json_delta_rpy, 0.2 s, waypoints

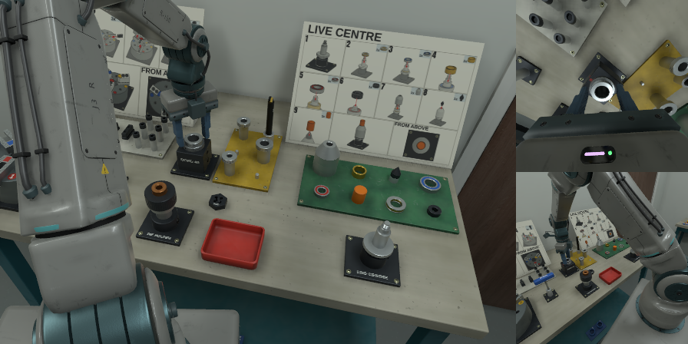R 580 -9 88, -1 0 -100, 53 -85 -1, 52. Base. Camera -115 -136 635, 73 -3 -68, 0 -100 4

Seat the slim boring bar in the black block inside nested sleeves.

{"arm": {"position": {"x": 5.5, "y": -6.1, "z": 16.9}, "grip": 0.51}, "base": {"forward": 0.1, "left": 0.0, "turn_left": 0.0}}
